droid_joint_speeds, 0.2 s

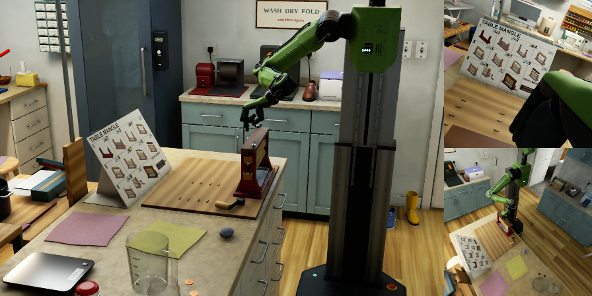R joints -23 51 132 -108 121, 325 -437 257, 26 -15 -95, -8 -99 13, 0, tips 21 44 80, 17 48 124, 6 44 75, -10 41 66. Torso joints 943. Base. Camera 2254 33 889, -90 -27 -34, -28 96 -1

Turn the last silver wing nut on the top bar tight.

[0.21, -0.13, -0.10, -0.04, -0.41, 1.00, 0.000, 0.000, 0.000, 0.000, 0.000, 0.000, 0.000, 0.000, 0.000, 0.000, 0.000, 0.000, 0.000, 0.000, 0.000, 0.00]
